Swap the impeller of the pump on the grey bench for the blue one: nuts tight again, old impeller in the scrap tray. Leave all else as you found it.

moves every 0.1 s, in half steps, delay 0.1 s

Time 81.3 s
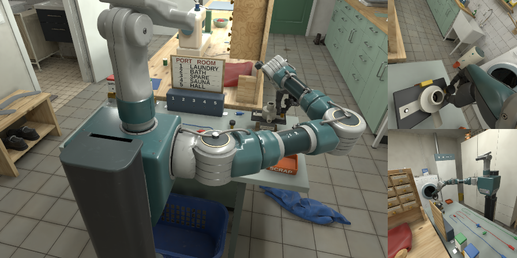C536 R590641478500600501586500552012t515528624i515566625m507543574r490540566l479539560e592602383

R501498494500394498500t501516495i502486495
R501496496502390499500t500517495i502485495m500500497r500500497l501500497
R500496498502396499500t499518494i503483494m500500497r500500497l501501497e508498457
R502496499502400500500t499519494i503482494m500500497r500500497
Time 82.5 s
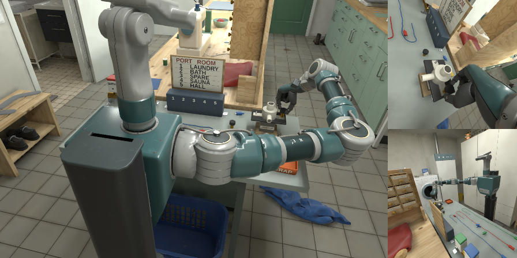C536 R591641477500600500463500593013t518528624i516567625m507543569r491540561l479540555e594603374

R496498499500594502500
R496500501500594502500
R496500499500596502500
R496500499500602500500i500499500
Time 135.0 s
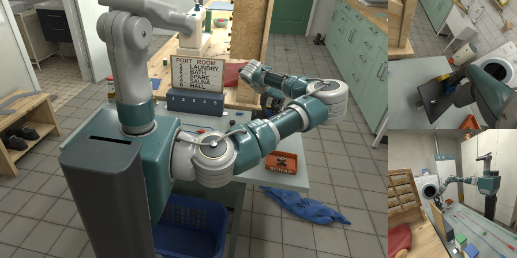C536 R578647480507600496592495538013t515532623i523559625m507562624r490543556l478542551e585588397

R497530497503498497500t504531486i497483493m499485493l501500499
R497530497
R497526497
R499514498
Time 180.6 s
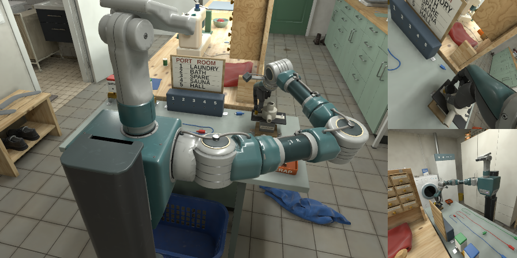C536 R565641482500600500475500597013t514526624i515567625m506543568r490540561l479540555e593606381

R496496499502402500500t502510498i501490498m500501505r500500504l500499503e488508534
R496498499502456500500t502517495i502483495m500501498r500500497l500500498
R496498499502532500500t502519494i503481494m500500497r500500497
R497498495500582498500t501522493i503482494m500500497r500500497l501501497
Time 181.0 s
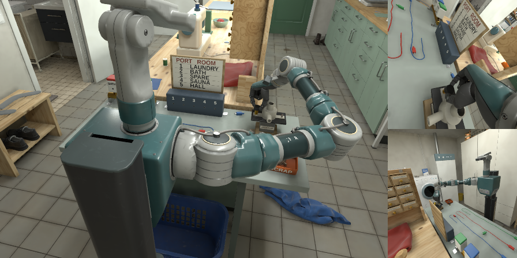C536 R565641483500600500449499586010t515528624i515564624m507544571r490540563l479539557e592607383

R497500497500596500500m500500497r500500497l501501498
R499500498500600500500t503520494m500500497l501501498
R499500498498604500500m500500497r500500497l500500498
R496500499498608500500e486508544
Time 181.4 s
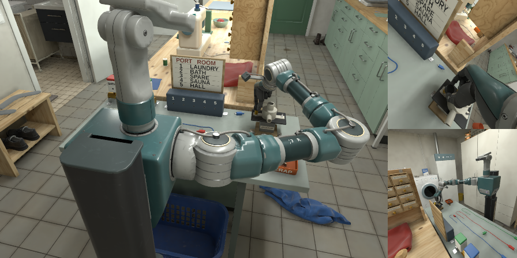C536 R565641482499600501506499600010t514529624i515565625m507544567r491540560l479540554e593605380

R496502499498612500500m500500497r499501497l500500498
R496502499500612500500t502513496i502488496m500500498r500501499
R496500499498612500500t501503499i501497499m500500501r500500501l500500501e464496584
R496500499498586500500t500499500i500501500
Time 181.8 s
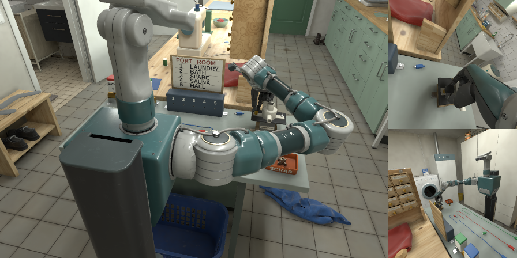C536 R565641483499600502580500559011t514528624i515565625m507544565r491541558l479540553e587606396

R496500499499508498500t501499500i500501500
R499500498499432498500t501499500i500502500
R501498494500396498500i500501500
R501498496500390498500t500499500
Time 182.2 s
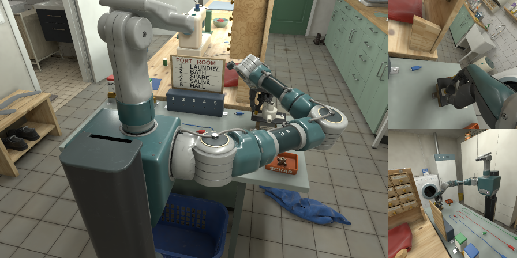C536 R565641483500600500563500577014t514526624i515567625m507544567r491540559l478540554e589606391

R498498500502390500500e524496432
R496498501502392500500i500499500
R498494500504396501500m500500501r500500501l501500501
R498496500502400500500t501500500i500500501m499500508r500500507l500499506
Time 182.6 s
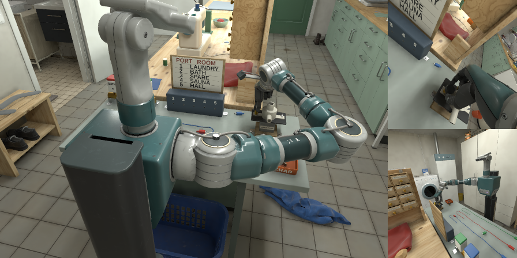C536 R565641482500600500494500600014t514526624i515567625m507544567r491540559l479540554e593606381

R498496500502400500500t501501500i499500500
R496496499502400500500t501509498i501491498m500500504r499500503l500500502
R496498499504448501500t501518496i502483495m500500497r499500497l501500498
R496498499502524500500t502520494i503480493m500500497r500500497
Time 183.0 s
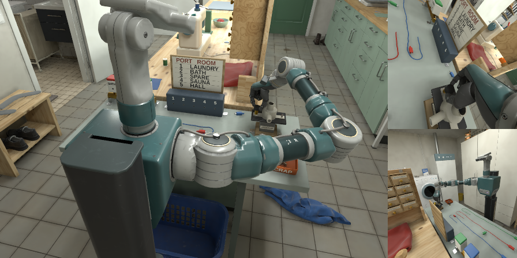C536 R565641483500600500439499579011t516528624i515564625m506543572r490540564l479539558e591608385

R497498495500580500500t501521494i503483494m500500497r500500497l501500497
R499498498500598500500i503483494m500500497r500500497
R499500498500598500500i503482494m500500497l500500498
R496500499498602500500t503519494m500500497r500500497l500500498
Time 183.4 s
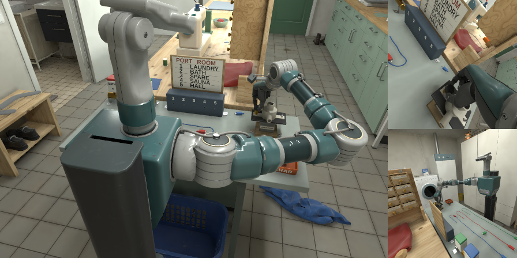C536 R565641482499600501495499600010t514529624i516565625m506543568r490540560l479539555e593607381

R496500499498608500500t504519494m500500497l500501498
R496500499500612500500
R496500499500612500500t503514496i501487496l500500499
R496500499498612500500t500504499i500496499m500500501l500499500
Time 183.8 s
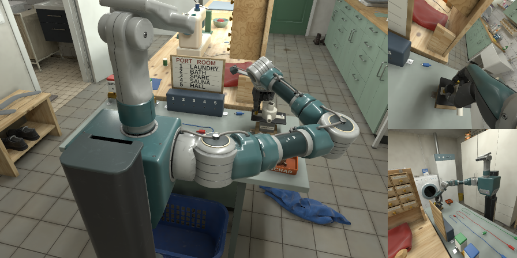C536 R565641482499600501566500575010t514529624i516565625m506543565r490540558l479540553e589607391

R496500499498592500500t499500500i500501500r500500501l500499501e464496574
R496500499499516498500t500499500
R499500498499438498500t501499500i500501500m500500501
R501500494500398500500
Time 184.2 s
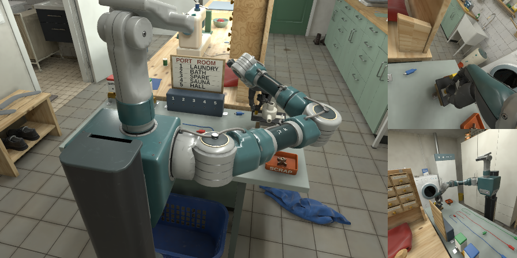C536 R564641483500600501578499563013t514527624i516566625m506543567r490540559l478539554e587607395

R501498496500390500500
R498498500500390500500e524498434
R496498501502390500500
R496496499504394501500
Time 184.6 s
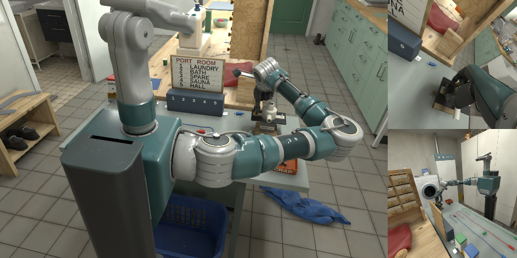C536 R565641482500600499523501597014t513527624i516567625m506543567r490540559l478539554e591607384

R498496500504396501500t502501500i499500500m500500507r500500506l501500506
R498496500504398501500r500500507
R496496499502400500500t502510498i501492498m500500504r500501504l500500503
R496498499502448500500t502517495i502484495m500500498r500501498l500500498
